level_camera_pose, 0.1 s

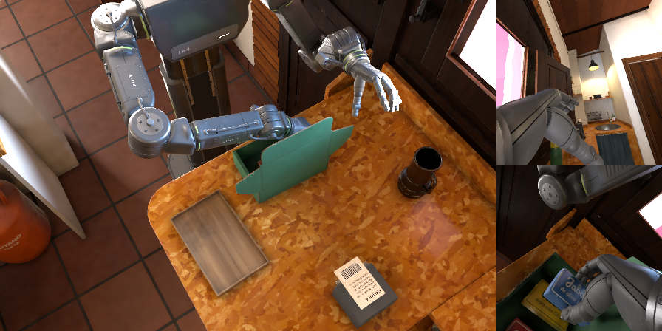R 80 1177 701, 0 100 0, 87 0 49, 48, tips 13 5 104, 18 65 105, 4 66 105, -10 66 103, -23 63 91. L 236 911 612, 0 44 -90, -58 73 36, 81, tips 13 10 103, 18 -89 104, 3 -90 105, -11 -90 102, -24 -88 86. Base. Camera 1307, -4 89 46, 100 5 0
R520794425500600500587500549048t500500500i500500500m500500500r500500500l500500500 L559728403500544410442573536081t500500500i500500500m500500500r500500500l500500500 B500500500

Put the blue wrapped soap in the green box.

R520798425500600500587500549033t499514499i500492499m500496499r500497500 L559728403500544410443573536081
